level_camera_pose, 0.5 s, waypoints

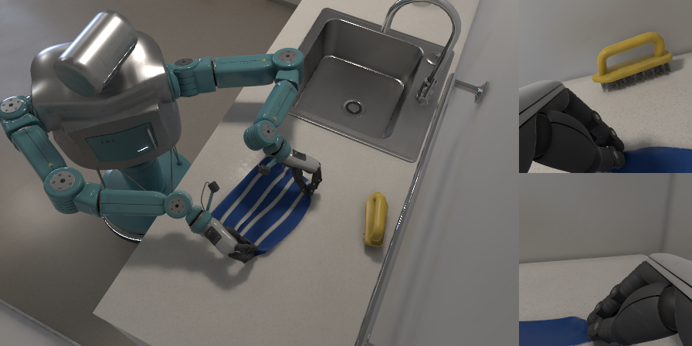R 8 1082 410, 73 69 4, 33 -29 -90, 0, tips 15 41 126, 21 50 126, 4 53 126. L 168 1081 583, 20 90 -38, -98 18 -8, 0, tips 15 -39 126, 22 -50 125, 4 -51 127. Camera 1109, 2 86 51, 100 -3 0
R502771352573569504533471410000t500500500i500500500m500500500 L542770396520590462402518492000t500500500i500500500m500500500

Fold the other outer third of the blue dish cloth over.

R499767354564576513549472417000t504535484i497478489m501486493 L539766399509593466403516518000t504464485i496522489m501514493
